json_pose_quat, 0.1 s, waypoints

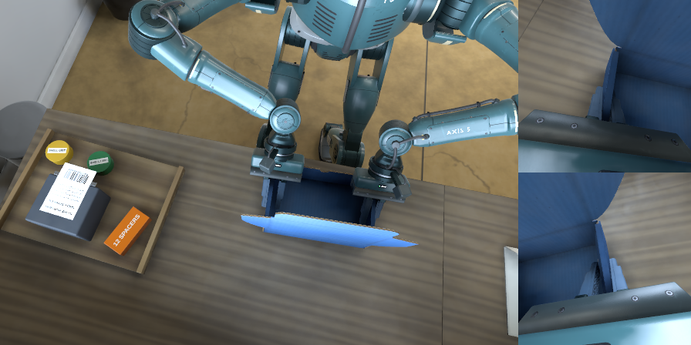R 522 -103 35, 66 3 -75, 3 -100 -1, 20. L 519 122 27, 65 2 -76, 3 -100 0, 9. Base. Camera 758 -103 828, -35 -5 -93, -19 98 2
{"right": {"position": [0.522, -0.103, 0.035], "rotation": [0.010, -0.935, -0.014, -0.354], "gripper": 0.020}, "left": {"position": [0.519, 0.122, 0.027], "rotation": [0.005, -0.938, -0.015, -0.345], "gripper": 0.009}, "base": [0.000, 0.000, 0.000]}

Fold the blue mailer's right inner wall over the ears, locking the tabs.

{"right": {"position": [0.523, -0.105, 0.035], "rotation": [0.003, -0.937, -0.014, -0.350], "gripper": 0.017}, "left": {"position": [0.518, 0.122, 0.017], "rotation": [0.011, -0.938, -0.011, -0.345], "gripper": 0.000}, "base": [0.000, 0.000, 0.001]}
